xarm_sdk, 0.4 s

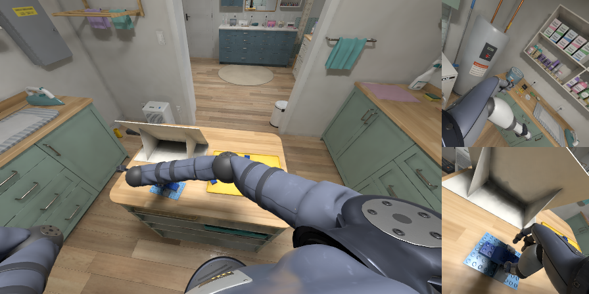R 568 77 75, 0 2 -100, 77 -63 -1, 29, tips 16 16 124, 19 76 126, 7 44 71, -10 41 62, -22 40 56. L 414 562 569, 89 35 -29, 38 -93 4, 96, tips 15 12 123, 21 -106 124, 4 -106 125, -13 -107 122, -28 -104 102. Base. Head -23 47. Camera 124 -29 705, 63 -26 -74, -38 -92 0
right.set_servo_cartesian([567.7, 77.4, 75.3, -179.5, -1.0, 50.7])
right.set_gripper_position(255)
right.move_thumb(15.9, 16.3, 124.1)
right.move_index(18.9, 76.4, 125.7)
right.move_middle(6.7, 43.7, 70.9)
right.move_ring(-9.9, 41.1, 62.0)
right.move_little(-21.5, 39.7, 56.2)
left.set_servo_cartesian([414.0, 562.2, 569.0, 172.0, -72.7, 29.8])
left.set_gripper_position(850)
left.move_thumb(15.0, 12.0, 123.1)
left.move_index(21.1, -105.7, 124.2)
left.move_middle(4.0, -106.2, 125.3)
left.move_ring(-12.5, -106.9, 121.5)
left.move_little(-28.1, -104.4, 102.2)
base.move(0.0, 0.0, 0.0)
head.move(-22.6, 47.4)

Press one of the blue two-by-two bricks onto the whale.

right.set_servo_cartesian([552.9, -8.4, 103.7, -179.3, -5.8, 51.6])
right.set_gripper_position(256)
right.move_thumb(15.7, 16.1, 124.1)
right.move_index(14.9, 77.4, 125.7)
right.move_middle(6.7, 43.4, 74.1)
right.move_ring(-9.9, 41.4, 64.6)
right.move_little(-21.5, 39.7, 58.2)
left.set_servo_cartesian([413.7, 560.7, 569.3, 172.1, -72.7, 29.6])
base.move(0.1, 0.0, 0.0)
